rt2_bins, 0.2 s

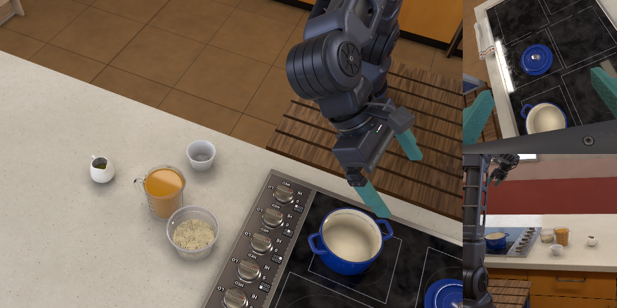R -4 638 1322, -69 4 -72, 17 98 -11, 110. Camera 79 1118 1893, 23 -57 -79, -91 -42 3

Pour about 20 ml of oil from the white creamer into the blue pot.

0 130 128 127 128 128 128 60
